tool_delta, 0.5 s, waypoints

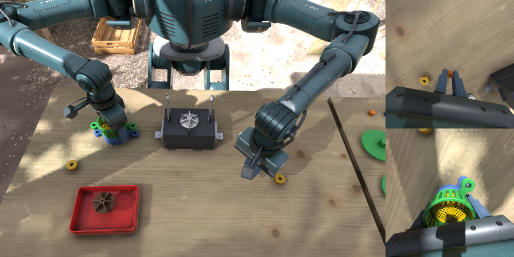R -218 614 432, 0 100 -1, -70 0 71, 78. L 164 587 291, -1 100 1, -70 -1 72, 13. Base. Camera 640, 2 81 58, 100 -2 0

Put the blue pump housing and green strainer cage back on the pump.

R500500501500500500490 L509595431500500500496
